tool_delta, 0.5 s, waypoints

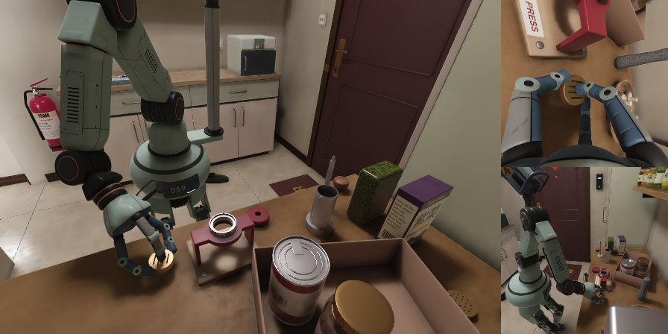R -172 422 303, 69 58 -44, -22 -41 -88, 34, tips 0 -33 146, -6 -4 141, -29 19 146. Camera 474, 1 55 84, 100 -3 0

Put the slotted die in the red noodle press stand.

R599496442494497504485t500515495i492496494m518483492
